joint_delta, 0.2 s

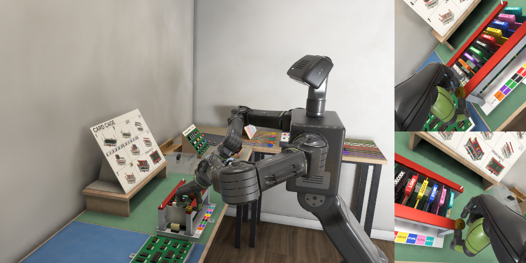R joints 87 28 -100 123 -133 96 -67, 425 -71 106, 0 1 -100, 96 -28 -1, 15, tips 17 26 106, 17 68 107, 7 44 74, -10 40 66, -22 39 60. L joints 91 61 -107 130 45 -59 67, 429 185 104, 1 0 -100, -96 28 -1, 15, tips 17 -26 107, 18 -68 108, 6 -44 74, -10 -40 66, -21 -39 59. Torso joints 409. Base. Camera 107 1260 702, 26 -93 -26, -96 -27 2

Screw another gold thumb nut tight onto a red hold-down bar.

R500500500501500500500501t501500500i500500500m500500499l500500500 L498499500499498500501501t500500500i500500500m500500499r500500499l500500500 B500500500
